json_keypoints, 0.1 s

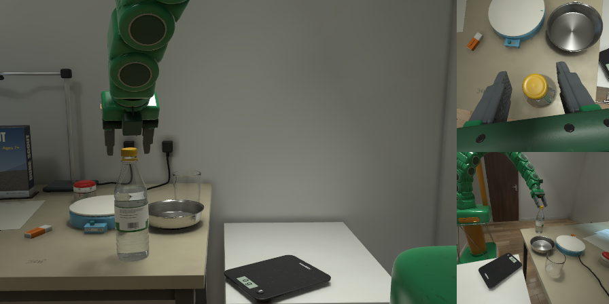R 417 596 225, 63 20 -75, 29 -96 0, 58. Camera -393 418 344, 99 -2 -16, -2 -100 0
{"arm": {"points": [341.1, 572.9, 315.0, 405.6, 633.5, 225.1, 428.4, 559.4, 225.0]}}

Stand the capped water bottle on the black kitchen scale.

{"arm": {"points": [339.2, 572.0, 307.9, 399.2, 649.8, 218.6, 432.7, 541.3, 218.8]}}
